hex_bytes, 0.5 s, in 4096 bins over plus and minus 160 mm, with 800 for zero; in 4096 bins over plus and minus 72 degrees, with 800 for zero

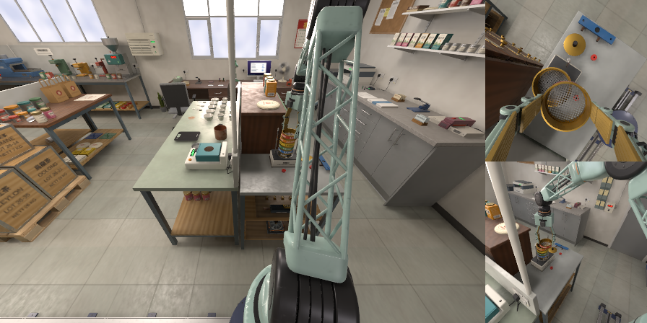R 315 515 947, -1 100 -3, 43 -2 -90, 104. Base. Camera 805, 0 63 78, 100 0 0

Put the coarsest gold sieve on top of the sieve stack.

9296427F7800800800774800800800
